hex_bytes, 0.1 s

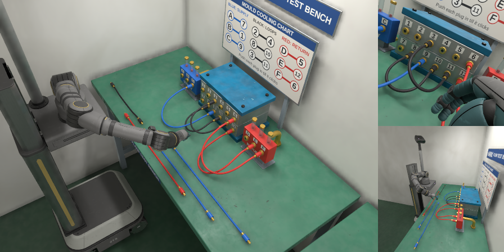R -47 1057 936, -11 92 39, 84 -12 53, 28, tips 13 19 105, 20 60 106, 6 60 105. Base. Camera 1190, 0 72 69, 100 0 0

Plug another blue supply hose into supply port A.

80A7FB7FD800800800A8E80080080080080080080080080080488E800
